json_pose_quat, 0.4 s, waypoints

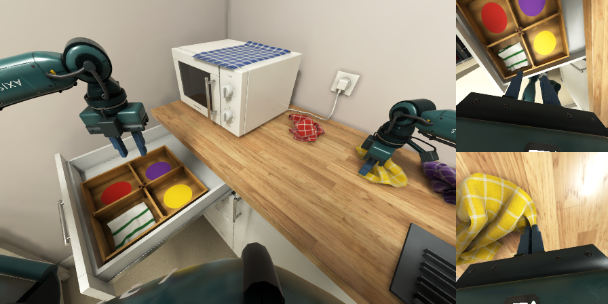R 539 -376 173, 0 0 -100, -76 65 0, 3. L 396 295 299, 0 1 -100, 26 -96 -1, 36. Base. Head 8 42. Camera 112 11 586, 73 10 -67, 14 -99 0
{"right": {"position": [0.539, -0.376, 0.173], "rotation": [0.000, 0.419, -0.908, -0.001], "gripper": 0.003}, "left": {"position": [0.396, 0.295, 0.299], "rotation": [0.005, -0.991, -0.134, -0.001], "gripper": 0.036}, "base": [0.000, 0.000, 0.000], "head": [0.141, 0.735]}

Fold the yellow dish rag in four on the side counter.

{"right": {"position": [0.505, -0.350, 0.196], "rotation": [0.003, 0.425, -0.905, -0.001], "gripper": 0.006}, "left": {"position": [0.396, 0.295, 0.300]}, "head": [0.144, 0.733]}
